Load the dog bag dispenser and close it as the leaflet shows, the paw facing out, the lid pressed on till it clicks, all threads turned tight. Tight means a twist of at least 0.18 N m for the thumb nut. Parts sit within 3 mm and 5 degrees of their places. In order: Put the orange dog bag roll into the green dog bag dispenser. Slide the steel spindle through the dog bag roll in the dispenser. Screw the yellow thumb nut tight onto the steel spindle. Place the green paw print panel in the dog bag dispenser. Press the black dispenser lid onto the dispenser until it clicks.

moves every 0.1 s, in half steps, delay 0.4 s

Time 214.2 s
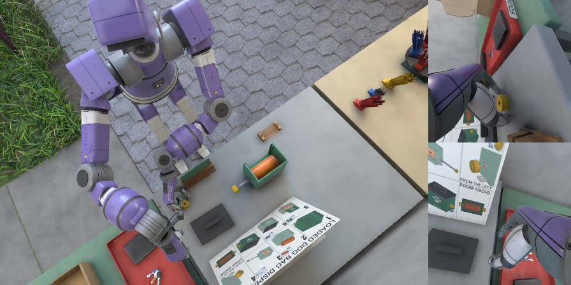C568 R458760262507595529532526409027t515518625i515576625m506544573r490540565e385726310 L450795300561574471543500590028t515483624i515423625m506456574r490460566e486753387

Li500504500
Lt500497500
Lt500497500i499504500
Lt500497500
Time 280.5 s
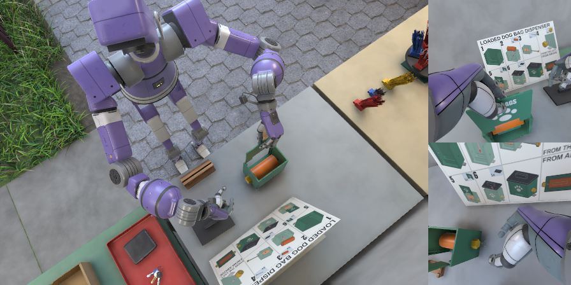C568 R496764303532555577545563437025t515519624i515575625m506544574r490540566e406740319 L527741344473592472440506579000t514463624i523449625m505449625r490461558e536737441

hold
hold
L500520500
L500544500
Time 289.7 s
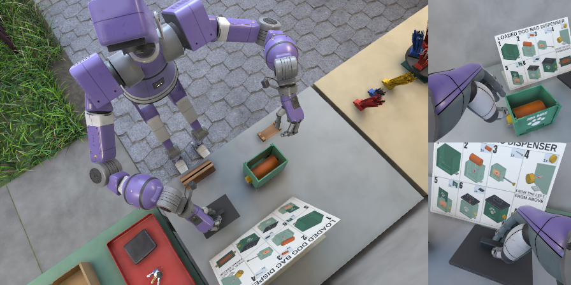C568 R486773287536590525556501417009t515534624i523558625m506558625r490541558e384747321 L545741358473592472440506579020t515471624i524436625m506436625r490460566e537729459

R580456582
R579468584
R578484579498500500500
R574494572e572492525
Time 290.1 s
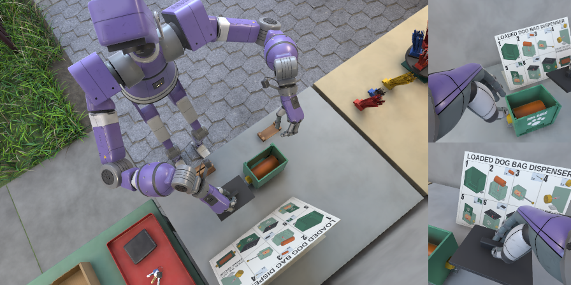C568 R500758302535590526557502418009t515534624i523558625m506558625r490542556e397744319 L545741358473592472440506579020t515471624i524436625m506436625r490460566e537729459

R567504567e562494526
R560510559498500498500
R550514548
R544516543
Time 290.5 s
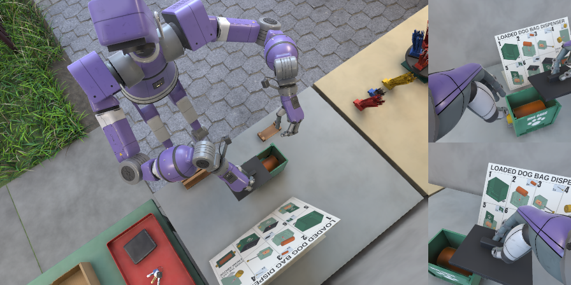C568 R516753319535590526557501418009t515534624i523558625m506558625r490542556e414742323 L545741358473592472440506579020t515471624i524436625m506436625r490460566e537729459

R535514535500498500500
R525514524
R515508514500498500500
hold
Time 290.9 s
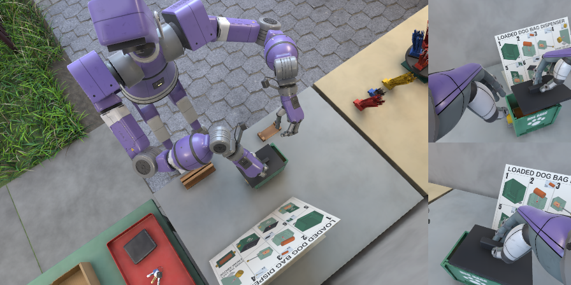C568 R528755330536590525557500418009t515534624i523558625m506558625r490542556e426742329 L545741358473592472440506579020t515471624i524436625m506436625r490460566e537729459

hold
hold
R498502500498500498500
R498506502497500495500
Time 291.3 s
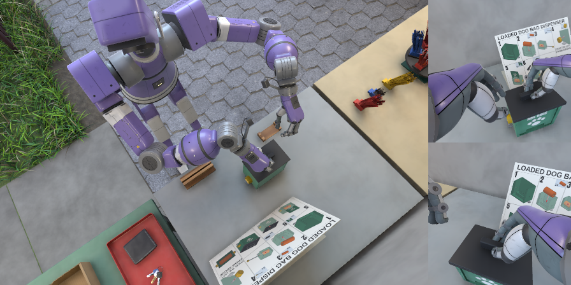C568 R532757335535590526558500419009t515534624i523558625m506558625r490542556e431742333 L545741358473592472440506579020t515471624i524436625m506436625r490460566e537729459

R498508502497500495500
R498508500497502495500
R498504500
hold
hold
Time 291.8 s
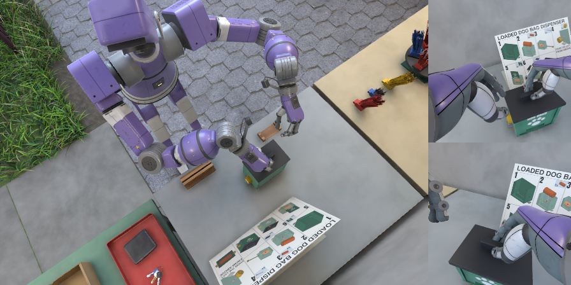C568 R532758335537590524558498419009t515534624i523558625m506558625r490542556e430743333 L545741358473592472440506579020t515471624i524436625m506436625r490460566e537729459

hold
R500500500500498500500
hold
R500500500
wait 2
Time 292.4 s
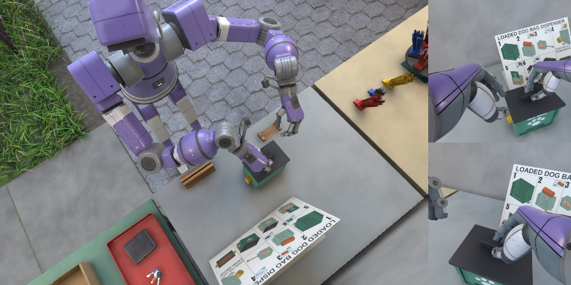C568 R532759335539589523557496418009t515534624i523558625m506558625r490542556e429744333 L545741358473592472440506579020t515471624i524436625m506436625r490460566e537729459

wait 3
R502500500
hold
hold
Rt501515495r500501500
hold
hold
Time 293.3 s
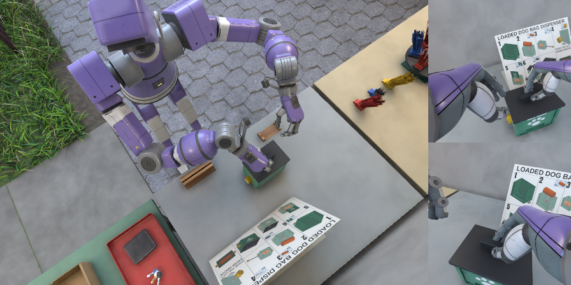C568 R532759335539589524558496419009t515534624i523558625m506558625r490542556e429744333 L545741358473592472440506579020t515471624i524436625m506436625r490460566e537729459

R498502500
R498504500
R500506500500502500500
R500506500
R500506502
R500504500
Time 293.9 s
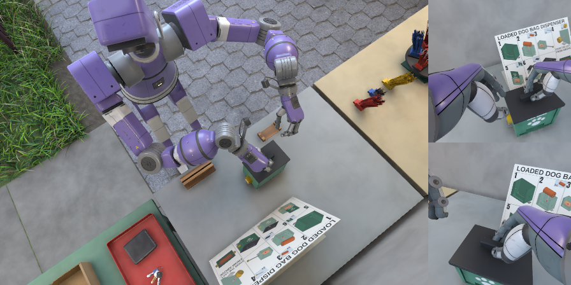C568 R532759335539589523558496419009t515534624i523558625m506558625r490543556e429744333 L545741358473592472440506579020t515471624i524436625m506436625r490460566e537729459

R500504500
R500504500
hold
hold
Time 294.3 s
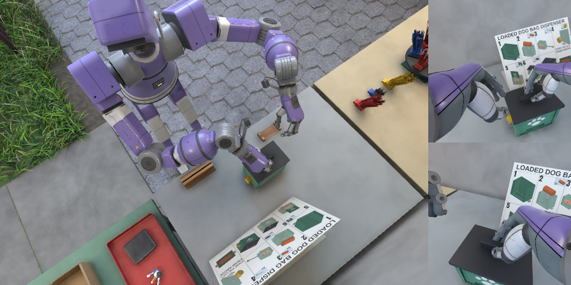C568 R532760335539589523557496418009t515534624i523558625m506558625r490543556e428745333 L545741358473592472440506579020t515471624i524436625m506436625r490460566e537729459

hold
R500502500t502525490i498486494m500488494
R500506500t504536482i497481491m499483490
R500508500m499482490
R500510500t504537481i496480491
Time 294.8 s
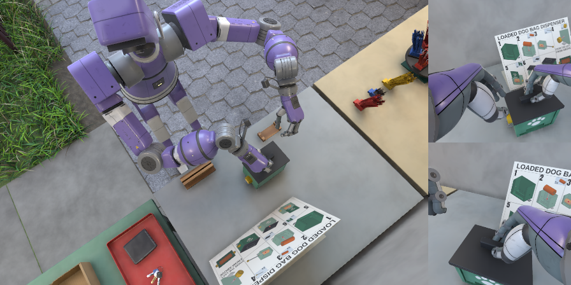C568 R532761335539589523557496418009t515534624i523558625m506558625r490543556e428745333 L545741358473592472440506579020t515471624i524436625m506436625r490460566e537729459

R500512500
R500516500
R502520502
R502522502
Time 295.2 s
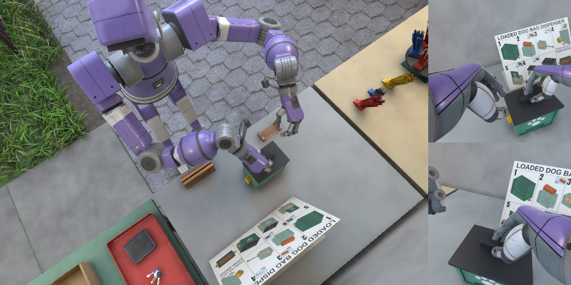C568 R532762335539589523557496418008t516534624i525557625m508557625r490543556e428746334 L545741358473592472440506579020t515471624i524436625m506436625r490460566e537729459

R502526502
R502530502e496504499
R502534502t503537481i493482492
R502536500
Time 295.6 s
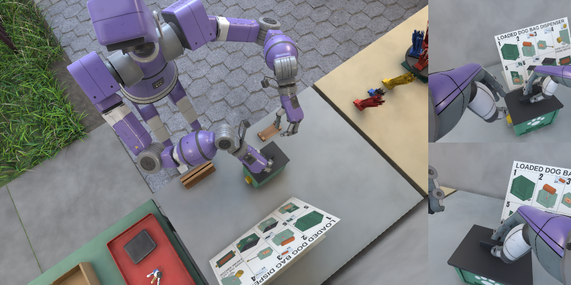C568 R532762335540589523557495418007t517535624i527557625m508557624r490543556e427746334 L545741358473592472440507579020t515471624i524436625m506436625r490460566e537729459

R502502498500500502500 L504502499
R504500501
R504502501500500502500
hold
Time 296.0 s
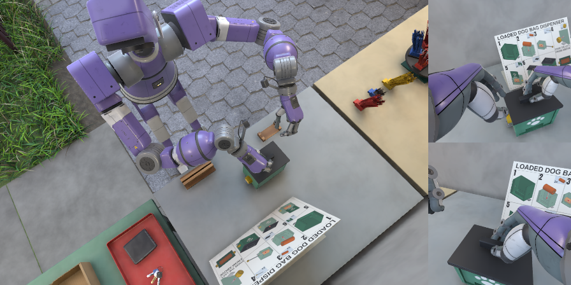C568 R532762335541588523557495418007t517535624i527557625m508557624r490543556e427746333 L545741358473592472440507579020t515471624i524436625m506436625r490460566e537729459

L500500500
hold
hold
R502500502500498502500
